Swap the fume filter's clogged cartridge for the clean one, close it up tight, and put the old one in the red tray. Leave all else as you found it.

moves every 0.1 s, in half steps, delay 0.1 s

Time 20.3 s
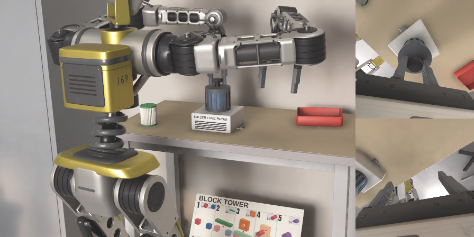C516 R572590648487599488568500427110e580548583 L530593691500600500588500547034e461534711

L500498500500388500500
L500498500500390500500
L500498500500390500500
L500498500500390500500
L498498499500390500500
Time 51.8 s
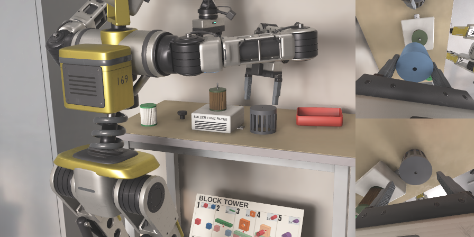C516 R561600675491599491567500426099e581548609 L521570705500600500431500428073e449511707

R426434545517510482500 L434496594
R416452551518512478500e482462560 L437502593
R413466553518512478500e474458570 L438506592
R412484551517512477500e468466578 L437508593
R421498546517510477500 L435510592
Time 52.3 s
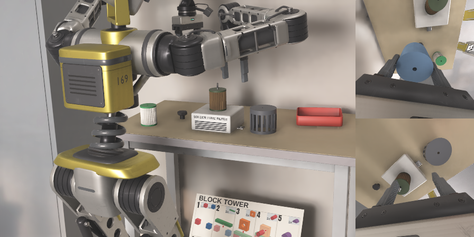C516 R539588688511599507559499419082e575538625 L504571730500600500431500428073e433513717

R446512533514508482500 L437514593
R472520519511506488500 L439518590
R490516506506504494500 L442520584e467516516
R497506501 L445522577
L460518558
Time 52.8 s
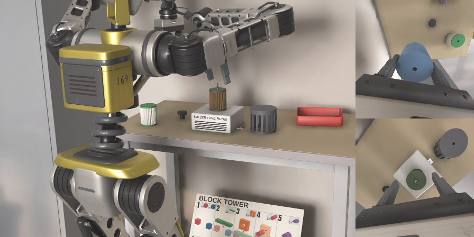C516 R532591693522597514554500416082e571537634 L487576753500600499431500428073e422518722

L477516535
L490510515
hold
hold
hold
hold
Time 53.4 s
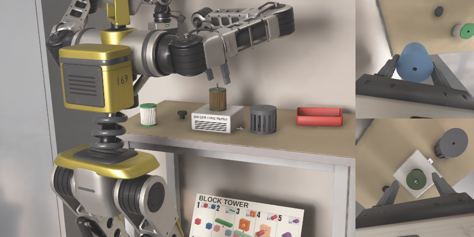C516 R532591693522597514555500416082e571537634 L484578758500600500431500428073e421520724

hold
L503498499
hold
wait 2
R500520500
R501540498
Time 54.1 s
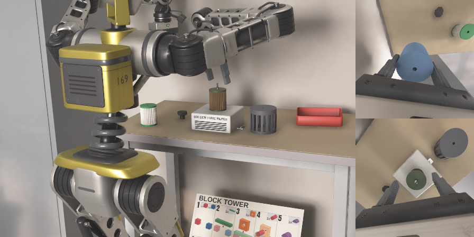C516 R532592693522597514555500416082e571537634 L484578758500600500431500428073e421520724

R501554498
R500558500
R499546502
R500528500
R500512500
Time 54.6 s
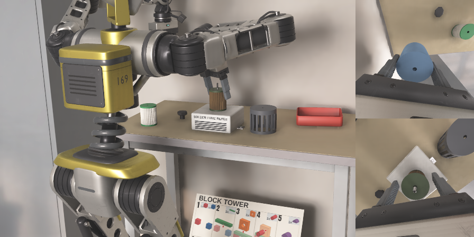C516 R532605693522597514555500416082e571544635 L484578758500600500431500428073e421520724

hold
R500500500
R500500500500500500471
hold
hold
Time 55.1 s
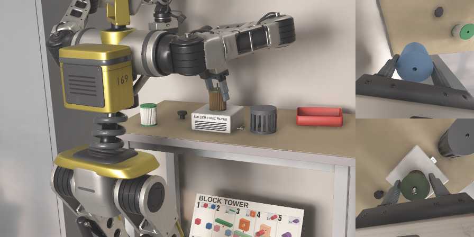C516 R532605692522597514555500416057e571544635 L484578758500600500431500428073e421520724

hold
hold
R500500500500500500494
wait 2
R500478500
R500456500
R500428500
R500410500
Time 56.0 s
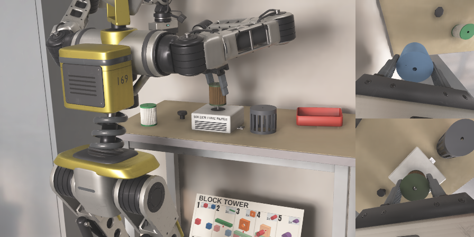C516 R532596692522597514555500416057e571540634 L484578758500600500431500428073e421520724

R500402500
R503408499e491452491
R522428501
R548452503
R580482504
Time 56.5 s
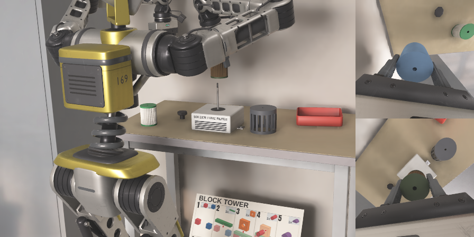C516 R539575693521597514555500416057e571531630 L484578758500600500431500428073e421520724

R602506504
R609524504
R609532504
R607538503
R606540504
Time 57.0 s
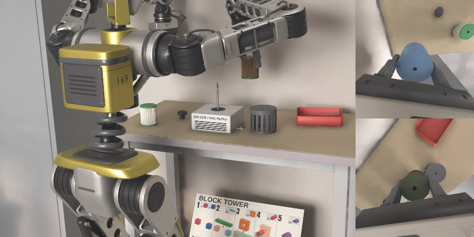C516 R565581694521597514555500416057e577538619 L484578758500600500431500428073e421520724

R605544503
R603544502
R602546504e505516491
R602548504
R602550504
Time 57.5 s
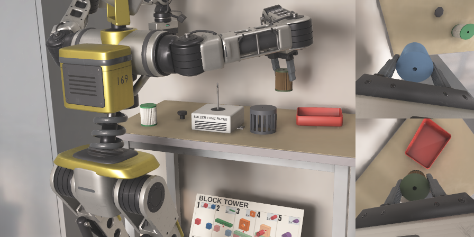C516 R593594694521597514555500416057e579544615 L484578758500600500431500428073e421520724

R599552505
R592550506
R581546505
R559538504
R536526505
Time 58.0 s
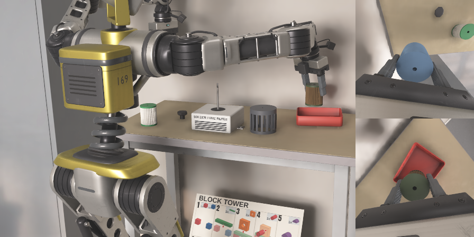C516 R616607695521597513555500416057e578550620 L484578758500600500431500428073e421520724

R516512504
hold
hold
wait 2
R500516500
R500534500
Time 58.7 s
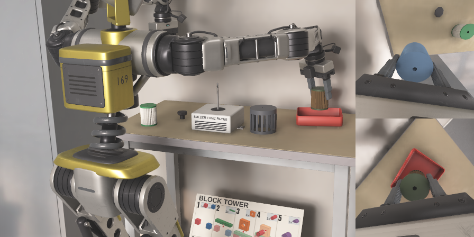C516 R618608695522597514555500416057e578552621 L484578758500600500431500428073e421520724

R498546499
R500544500
R500532500
R500518500500500500521
R500508500
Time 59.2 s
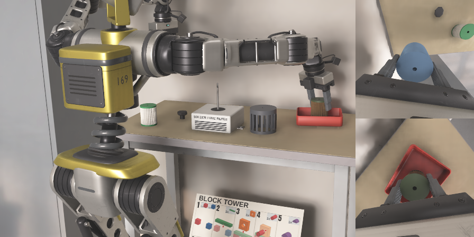C516 R618619695522597514555500416057e578556622 L484578758500600500431500428073e421520724

hold
hold
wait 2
R500488500
R500474500
R500454500
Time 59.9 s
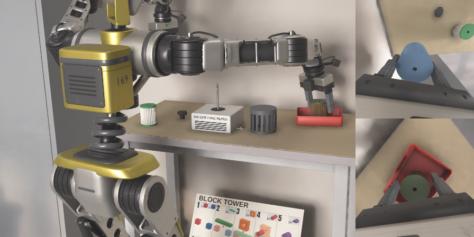C516 R618618695522597514555500416078e578555622 L484578758500600500431500428073e421520724

R496438500500500500504
R478422502499500502500
R458418503498498504500
R432426505497498505500
R413442506494498506500
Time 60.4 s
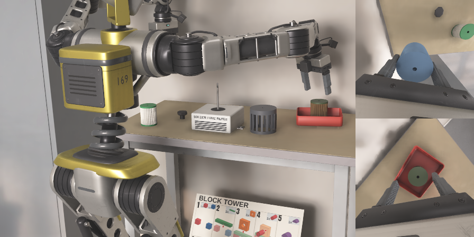C516 R612599696520597514555500417082e578547619 L484578758500600500431500428073e421520724

R401456507494496506500
R397466506494496508500
R395474506495496509500e494476511
R392478506495496509500e492478514
R391484505494498508500
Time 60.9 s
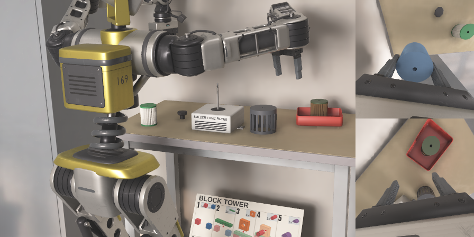C516 R585589697514599510558500419082e577541621 L484578758500600500431500428073e421520724

R392486508494498508500
R392490508494496506500
R392492506496496507500
R391496505495496509500
R392498508494496508500
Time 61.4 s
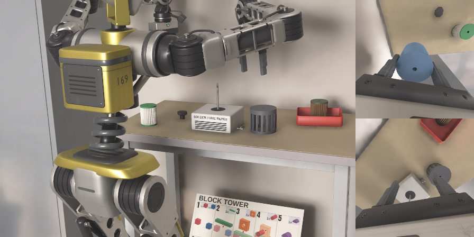C516 R556585699508600506560500420082e574539629 L484578758500600500431500428073e421520724

R392500508494496508500
R391502505496498507500
R391506505496498507500e468492548
R392508506494496508500
R392510506494496508500
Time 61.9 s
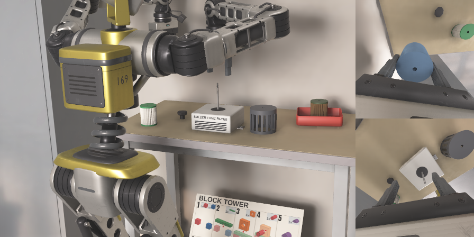C516 R526586701501600501563500422082e565537643 L484578758500600500431500428073e421520724

R392512508496496507500
R392516506496496507500
R394518507494496506500
R394524507494498508500
R395530506495498509500
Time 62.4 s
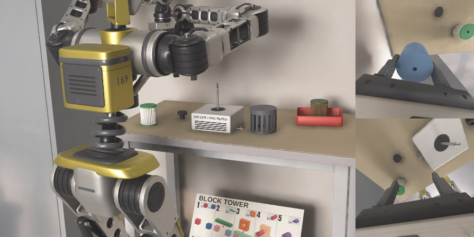C516 R497590703496600495565499424082e551540658 L484578758500600500431500428073e421520724

R400536506496496507500
R404544506494496506500 L500500500
R418554504494496506500
R437560503496496507500
R463552501497498505500
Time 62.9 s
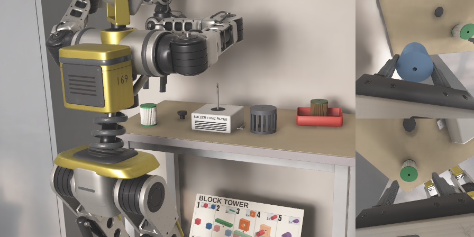C516 R472602704490599490568499426082e535548667 L484578758500600500431500428073e421520724

R482538500498498504500e488514505
R496520500e497504501
R499506502499500502500
hold
hold
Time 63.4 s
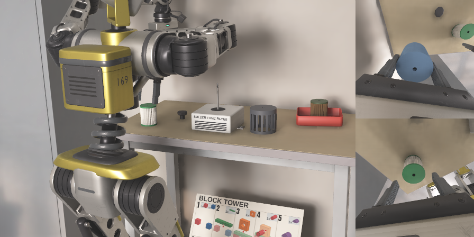C516 R469609704487598488568500427082e533550668 L484578758500600500431500428073e421521723

R502514501
R504530502
R504542502
R500544500
R500536500
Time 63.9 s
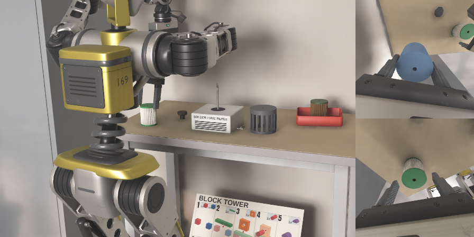C516 R469616705487598488568500427082e533555668 L484578758500600500431500428073e421521723

R500522500
R500510500
hold
hold
R500498500500500500471
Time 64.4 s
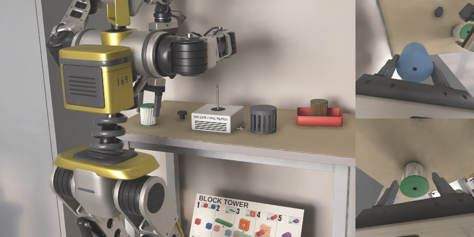C516 R469620705487598488568500427082e533556668 L484578758500600500431500428073e421521723

hold
R500500500
hold
hold
R500500500500500500493
R500500500500500500504
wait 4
R500490500
R503478499
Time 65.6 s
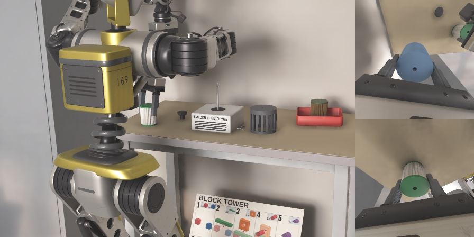C516 R469619705487598488568500427058e533556668 L484578758500600500431500428073e421521723

R518452496
R538432493
R557424487
R567428484
R575432483
